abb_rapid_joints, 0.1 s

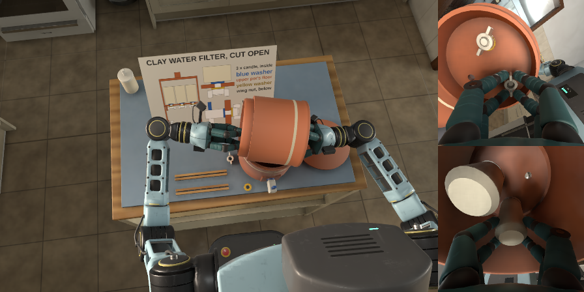R joints 5 36 -19 105 131 -69 115, 391 -63 1089, -5 99 13, -38 10 -92, 35, tips 19 -25 131, 19 26 131, -19 25 131, -19 -24 130. L joints 16 17 -7 94 110 -95 70, 417 64 1093, -23 -97 -2, -59 12 80, 6, tips 18 11 131, 19 -11 131, -19 -10 131, -19 11 130. Torso joints 791. Base. Camera 116 150 1941, 32 -3 -95, -11 -99 0
T_ROB_R: MoveAbsJ [4.6,35.7,-18.7,104.8,131.0,-68.8,115.2], vmax, fine, tool0;
T_ROB_R: g_MoveTo 34.6;
T_ROB_R: Set_thumb [18.8,-25.0,130.5];
T_ROB_R: Set_index [18.6,25.7,130.5];
T_ROB_R: Set_middle [-18.6,24.5,130.9];
T_ROB_R: Set_ring [-18.6,-23.8,130.4];
T_ROB_L: MoveAbsJ [15.7,17.4,-7.4,94.0,109.9,-94.6,70.2], vmax, fine, tool0;
T_ROB_L: g_MoveTo 6.0;
T_ROB_L: Set_thumb [18.4,11.0,130.8];
T_ROB_L: Set_index [18.6,-11.2,131.0];
T_ROB_L: Set_middle [-18.6,-10.3,131.0];
T_ROB_L: Set_ring [-18.6,11.5,130.0];
Set_torso [791.1];
Set_base [0.0,0.0,0.0];

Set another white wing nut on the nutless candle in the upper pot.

T_ROB_R: MoveAbsJ [4.6,35.6,-18.7,104.9,131.0,-68.8,115.2], vmax, fine, tool0;
T_ROB_R: g_MoveTo 19.4;
T_ROB_R: Set_thumb [17.8,-9.6,126.3];
T_ROB_R: Set_index [20.6,-1.4,120.5];
T_ROB_R: Set_middle [-16.6,-1.6,121.8];
T_ROB_R: Set_ring [-16.6,1.2,120.4];
T_ROB_L: MoveAbsJ [15.8,17.8,-7.0,93.7,110.3,-95.1,70.2], vmax, fine, tool0;
T_ROB_L: g_MoveTo 9.4;
T_ROB_L: Set_thumb [18.4,13.0,130.8];
T_ROB_L: Set_index [18.6,-13.0,130.9];
T_ROB_L: Set_middle [-18.6,-12.5,131.0];
T_ROB_L: Set_ring [-18.6,11.9,131.3];
